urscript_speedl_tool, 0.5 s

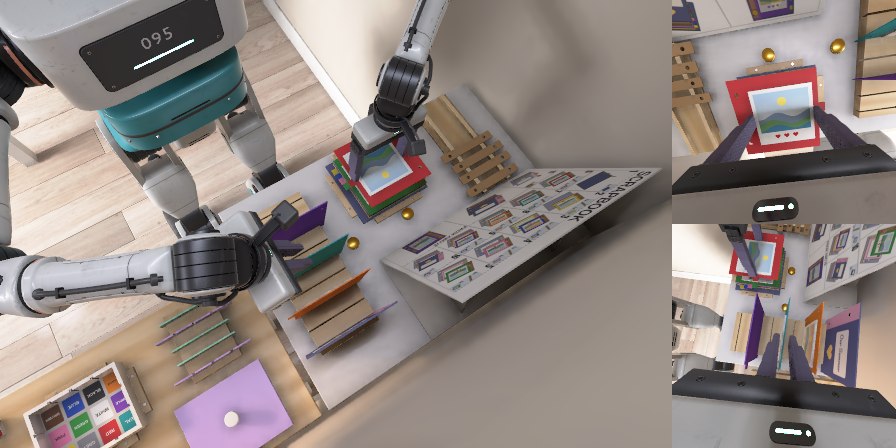R -33 667 174, 33 90 27, 53 6 -85, 17. L 121 779 412, 0 100 0, -85 0 -52, 107. Base. Camera 859, 4 94 33, 100 -4 0

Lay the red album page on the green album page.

speedl(in_tool([-0.009, 0.000, 0.020, 0.00, 0.00, -0.01]), a=5) # right
rq_move(221) # right
speedl(in_tool([0.000, 0.000, 0.007, 0.00, 0.00, 0.00]), a=5) # left
rq_move(68) # left
set_base([0.000, 0.000, 0.000])
